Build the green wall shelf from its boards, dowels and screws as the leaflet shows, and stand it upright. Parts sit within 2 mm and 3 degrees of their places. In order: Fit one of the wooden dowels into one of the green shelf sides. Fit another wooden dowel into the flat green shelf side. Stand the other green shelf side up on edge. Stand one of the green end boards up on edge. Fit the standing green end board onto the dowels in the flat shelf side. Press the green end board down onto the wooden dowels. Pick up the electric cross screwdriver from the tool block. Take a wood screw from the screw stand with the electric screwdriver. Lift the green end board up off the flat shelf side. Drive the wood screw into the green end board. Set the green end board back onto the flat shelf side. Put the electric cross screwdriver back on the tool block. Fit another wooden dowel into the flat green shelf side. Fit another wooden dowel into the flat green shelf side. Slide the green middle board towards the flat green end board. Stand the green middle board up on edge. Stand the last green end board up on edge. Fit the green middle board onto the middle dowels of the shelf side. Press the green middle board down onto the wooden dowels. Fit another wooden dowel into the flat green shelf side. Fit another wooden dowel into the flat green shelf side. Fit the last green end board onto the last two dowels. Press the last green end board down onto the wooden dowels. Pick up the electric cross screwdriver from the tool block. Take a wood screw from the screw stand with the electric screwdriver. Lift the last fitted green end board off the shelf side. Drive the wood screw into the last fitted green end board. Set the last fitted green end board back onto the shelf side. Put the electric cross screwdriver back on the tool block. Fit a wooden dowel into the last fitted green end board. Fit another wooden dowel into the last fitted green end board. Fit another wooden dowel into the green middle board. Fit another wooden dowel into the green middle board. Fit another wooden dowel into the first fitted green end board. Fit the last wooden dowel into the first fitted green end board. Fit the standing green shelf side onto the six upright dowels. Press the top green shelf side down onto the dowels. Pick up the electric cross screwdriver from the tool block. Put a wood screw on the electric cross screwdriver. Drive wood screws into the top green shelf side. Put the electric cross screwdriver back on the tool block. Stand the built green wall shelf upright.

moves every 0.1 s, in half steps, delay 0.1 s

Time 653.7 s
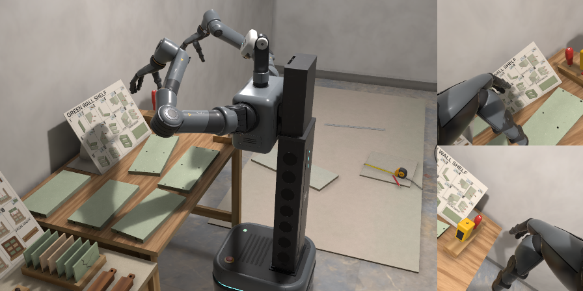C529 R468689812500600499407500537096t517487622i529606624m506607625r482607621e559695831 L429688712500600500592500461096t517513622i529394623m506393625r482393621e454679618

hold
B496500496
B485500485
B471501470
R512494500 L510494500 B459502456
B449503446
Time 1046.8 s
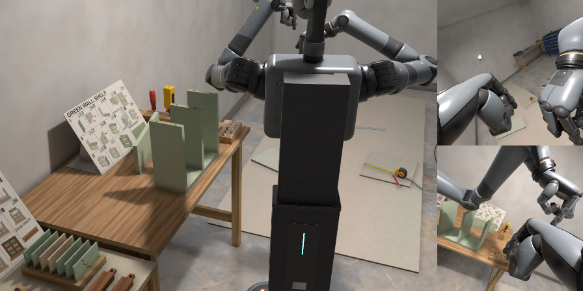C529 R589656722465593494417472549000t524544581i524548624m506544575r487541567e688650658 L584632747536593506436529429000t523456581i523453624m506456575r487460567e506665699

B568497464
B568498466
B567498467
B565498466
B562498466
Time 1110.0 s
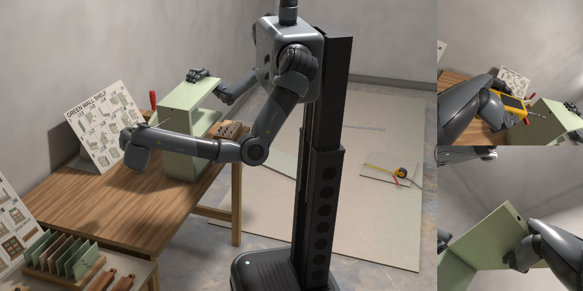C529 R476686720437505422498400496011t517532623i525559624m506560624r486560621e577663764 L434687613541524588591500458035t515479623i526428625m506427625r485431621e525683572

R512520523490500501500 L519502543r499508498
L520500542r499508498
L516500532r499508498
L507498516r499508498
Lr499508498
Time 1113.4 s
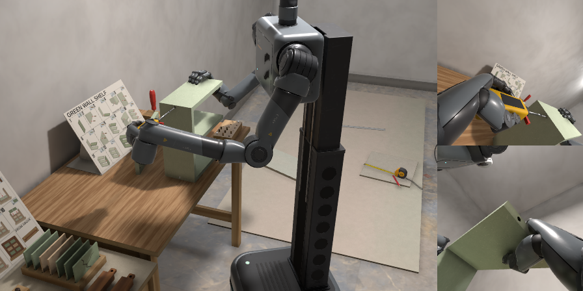C529 R477688723437501422499400500011t517532623i525559624m506560624r486560621e576664763 L437686625541520589591500458035t517479623i526428625m506427625r486433621e528687578

L504498505r499507498
L504498505r499507498
L506498506r499507498
L506498506r499507498
Lr499507498
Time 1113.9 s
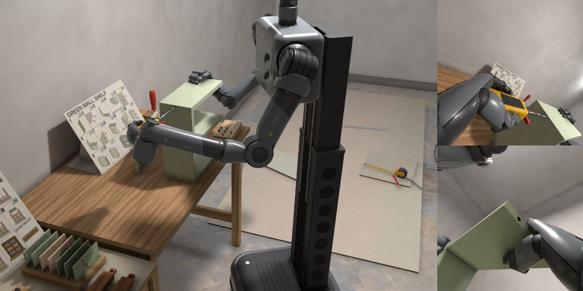C529 R477688723437501422499400500011t517532623i525559624m506560624r486560621e576664763 L438686627541520589591500458035t517479623i526428625m506427625r486433621e529688578

Lr499507498
Lr499507498
Lr499507498
Lr499507498
Lr499507498
L503498502r499507498
L504498505r499507498
L504498505r499507498
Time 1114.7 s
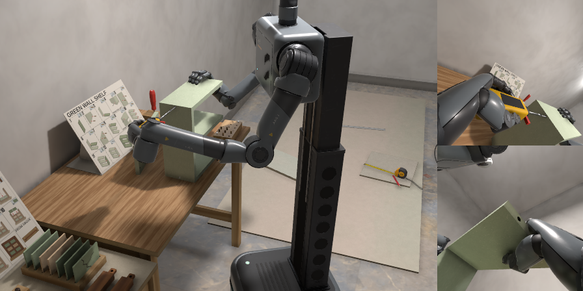C529 R477688723437501422499400500011t517532623i525559624m506560624r486560621e576664763 L438686628541520589591500458035t517479623i526428625m506427625r486433621e530688579

Lr499507498
Lr499507498
Lr499507498
Lr499507498
L503498502r499507498
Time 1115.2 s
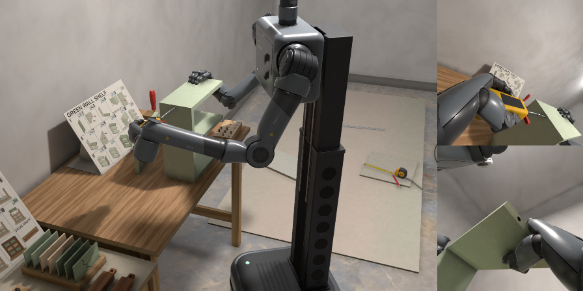C529 R477688723437501422499400500011t517532623i525559624m506560624r486560621e576664763 L438686628541520589591500458035t517479623i526428625m506427625r486433621e530688579

L504498505r499507498
L506498506r499507498
L506498506r499507498
R500496496 L506498506r499507498
L504498505r499507498
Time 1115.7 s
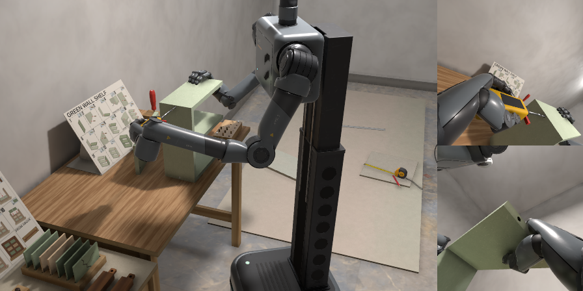C529 R477688723437501422499400500011t517532623i525559624m506560624r486560621e576665763 L439686630541520589591500458035t517479623i526428625m506427625r486433621e531689579

R499496495 L504498505t508445469r499507498
R498496492 L504498505r499507498
R498498492 L504500505r499507498
R498498492t512552463i497470484r501489495 L503500506r499507498
L505498508r499507498
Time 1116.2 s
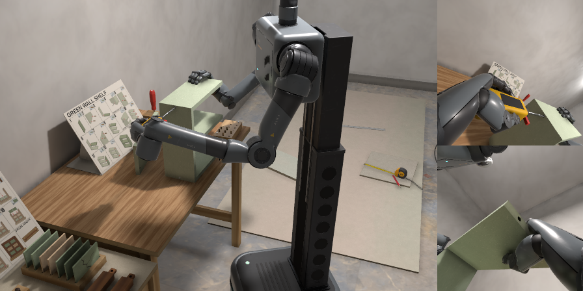C529 R477688723437501422498400500011t517532623i525559624m506560624r486560621e576665763 L440687631541520589591500458035t516479623i526428625m506427625r486432621e531689580

R497496489 L505498508t510445469r499507498
Lr499507498
L505498508r499507498
L507498509r499507498
L506498510502502501500r499507498
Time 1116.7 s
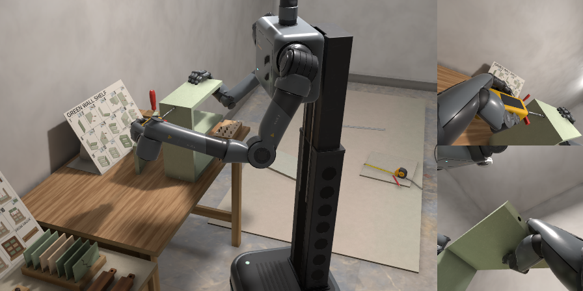C529 R477688723437501422499400500011t517532623i525559624m506560624r486560621e576665763 L440687631541520589591500459035t516479623i526428625m506427625r486432621e531689580

R497498489 L507498511r499507498
Lr499507498
Lr499507498
L507498511r499507498
Lr499507498
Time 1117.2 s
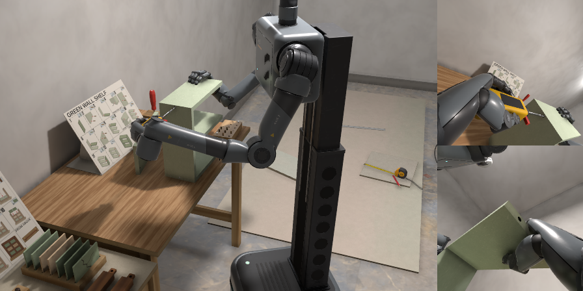C529 R477688723437501422498400500011t517532623i525559624m506560624r486560620e576665763 L440686631541520589591500458035t516479623i526428625m506427625r486432621e531690580

L507498511t510445469r499507498
L506498513r499507498
Lr499507498
R496496486 L508498514r499507498
Lr499507498e505502499
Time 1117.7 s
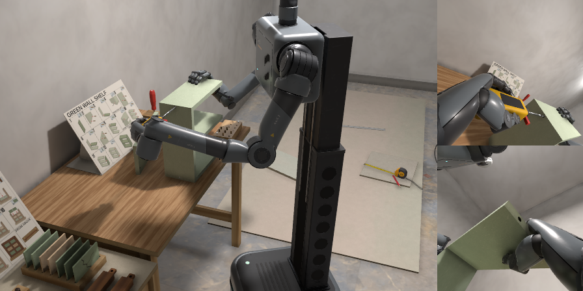C529 R477688723437501422498400500011t517532623i525559624m506560624r486560620e576665763 L440686632541520589591500458035t517479623i526428625m506427625r486432621e531690580

Rt510553464i497469483m500483492r501493497 Lr499507498
L508500514r499507498
Lr499507499
R497496485 L508498514r499507499
L510498515t510445469r499507498
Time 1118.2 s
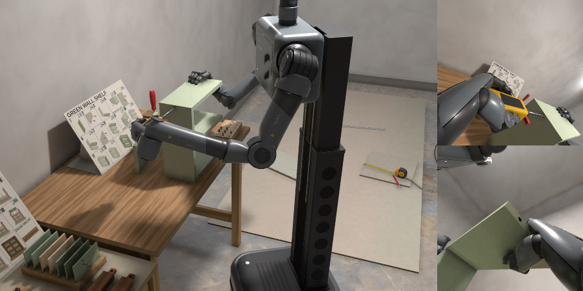C529 R477688723438501422498400500011t516532623i525559624m506559624r486560620e576665763 L440687632541520589591500458035t517479623i526428625m506427625r486432621e532689579

Lr499508498
R496496484499502502500 L510498515t508445469i497535486m500520493r501509497
hold
L509498517
hold
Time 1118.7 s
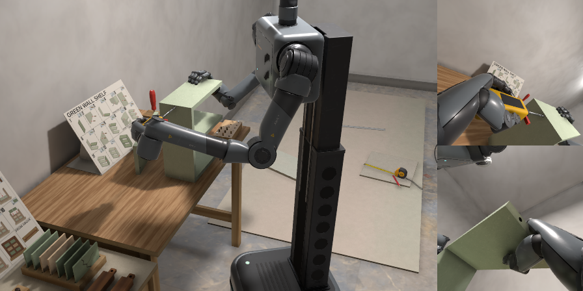C529 R477688723437501422498400500011t516532623i525559624m506559624r486560620e576665763 L440686632541520589591500458035t517479623i526428625m506427625r486433621e532690579

L509500517
hold
L510498518
hold
hold
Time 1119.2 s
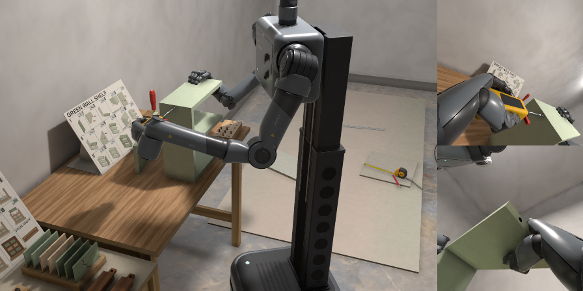C529 R477688723437501422498400500011t516532623i525559624m506559624r486560620e576665763 L440686632541520589591500458035t517479623i526428625m506427625r486433621e532690579

L510500518
R495496481
L510498518
hold
hold
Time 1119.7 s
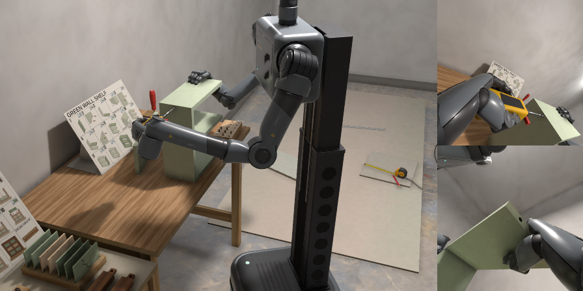C529 R476688723437501422498400500011t516532623i525559624m506559624r486560620e576665763 L440686633541520589591500458035t517479623i526428625m506427625r486433621e532690579

hold
hold
hold
hold
hold
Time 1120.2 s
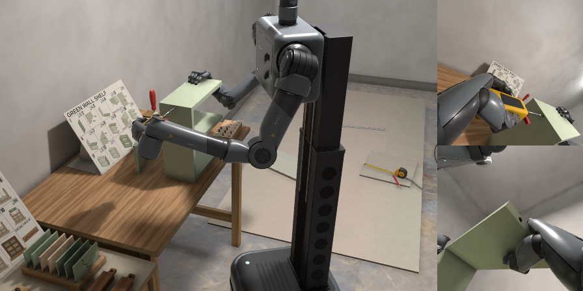C529 R476688723437501422498400500011t516532623i525559624m506559624r486560620e576665763 L440686633541520589591499458035t517479623i526428625m506428625r486433621e532690579

hold
hold
hold
hold
hold
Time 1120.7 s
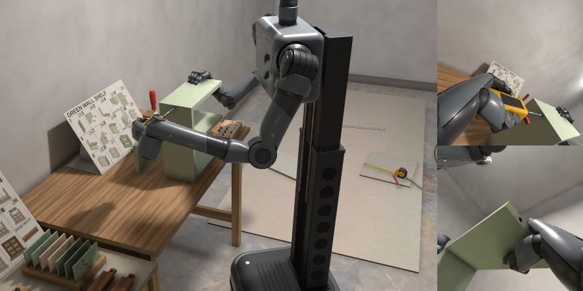C529 R476688723437501422498400500011t516532623i525559624m506559624r486560621e576665763 L440686633541520589591499458035t517479623i526428625m506428625r486433621e532690580

hold
hold
hold
hold
hold
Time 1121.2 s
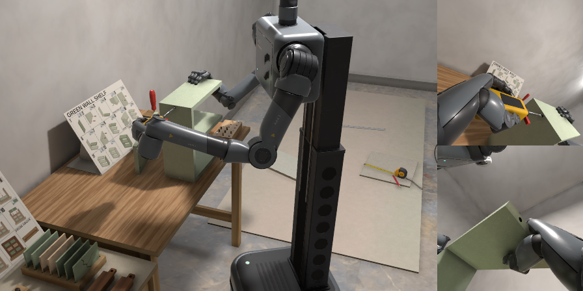C529 R476688723437501422498400500011t516532623i525559624m506560624r486560621e576665763 L441686633541520589591499458035t517479623i526428625m506428625r486433621e532690580

hold
hold
hold
hold
L509498517
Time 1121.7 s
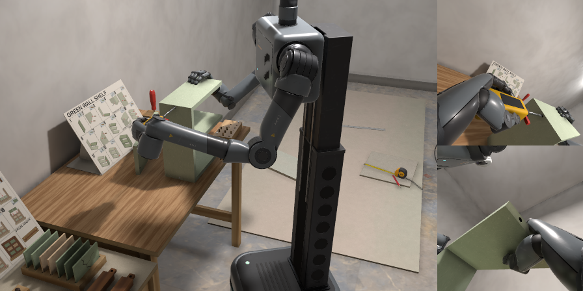C529 R476688723437501422498400500011t516532623i525559624m506560624r486560621e576665763 L441686633541520589591499458035t517479623i526428625m506428625r486433621e532690580

hold
hold
L509500517
hold
L510498518
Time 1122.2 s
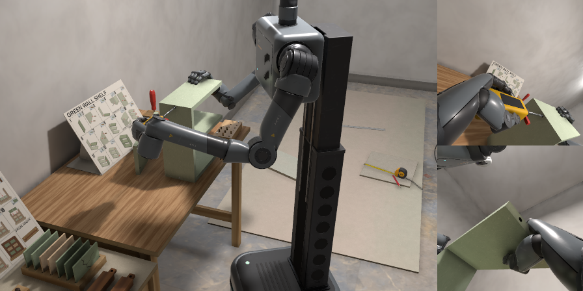C529 R476688723437501422498400500011t516532623i525559624m506559624r486560621e576665763 L441687633541520589591499458035t517479623i526428625m506428625r486433621e532690580

hold
R495496481 L510498518
hold
L511498520
hold
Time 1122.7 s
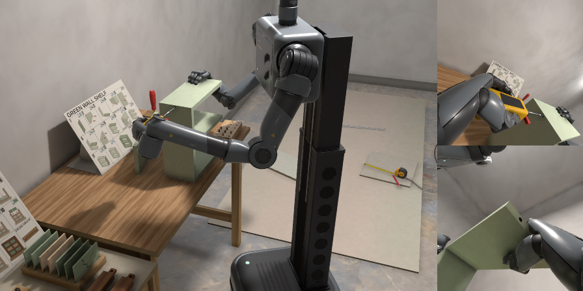C529 R476688723437501422498400500011t516532623i525559624m506559624r486560620e576665763 L441687633541520589591499458035t517479623i526428625m506428625r486433621e533690580

hold
L511498520
hold
R494496478 L511498520
hold
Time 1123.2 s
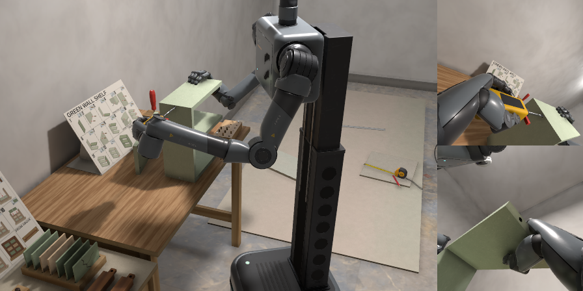C529 R476688723437501422498400500011t515532623i525559624m506559624r486560620e576665763 L441687634541520589591499458035t517479623i526428625m506428625r486433621e533690580

L513500522
L512500523
L512498523
hold
L512498523
